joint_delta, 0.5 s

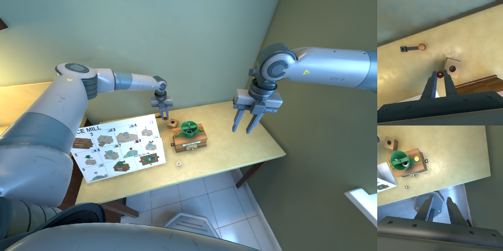R joints 102 37 -92 123 -79 89 -94, 488 -140 321, 0 0 -100, 0 -100 0, 44. L joints 90 32 -117 73 -82 64 -126, 714 280 90, 1 0 -100, 25 -97 0, 21. Torso joints 808. Base. Camera 134 14 711, 65 11 -75, 17 -99 0

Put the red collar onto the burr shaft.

R501500496500499497500500 L587466513666504547684490 T501 B500500500
